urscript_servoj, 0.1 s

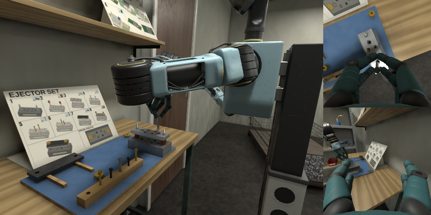R joints 11 30 33 100 -71 92 -147, 473 -321 1157, 46 89 -7, 89 -46 2, 112, tips 19 -66 131, 19 66 131, -19 66 131, -19 -66 131. L joints 73 51 -71 137 -109 93 -30, 380 110 1043, 28 -11 -95, -39 -92 0, 0, tips 19 7 131, 19 -6 131, -19 -14 131, -19 15 131. Torso joints 754. Base. Camera 5 774 1226, 46 -87 -20, -88 -47 4
servoj([0.1936, 0.5245, 0.5673, 1.7503, -1.2472, 1.6001, -2.5610]) # right
rq_move(0) # right
set_thumb([0.019, -0.066, 0.131]) # right
set_index([0.019, 0.066, 0.131]) # right
set_middle([-0.019, 0.066, 0.131]) # right
set_ring([-0.019, -0.066, 0.131]) # right
servoj([1.2716, 0.8821, -1.2392, 2.3944, -1.9016, 1.6247, -0.5308]) # left
rq_move(255) # left
set_thumb([0.019, 0.007, 0.131]) # left
set_index([0.019, -0.006, 0.131]) # left
set_middle([-0.019, -0.014, 0.131]) # left
set_ring([-0.019, 0.015, 0.131]) # left
set_torso([0.754])
set_base([0.000, 0.000, 0.0000])

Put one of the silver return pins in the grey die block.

servoj([1.2575, 0.8703, -1.2532, 2.3915, -1.9252, 1.6075, -0.5376]) # left
set_thumb([0.019, 0.005, 0.130]) # left
set_index([0.019, -0.002, 0.129]) # left
set_middle([-0.019, -0.009, 0.129]) # left
set_ring([-0.019, 0.009, 0.129]) # left
set_base([0.000, 0.000, -0.0001])
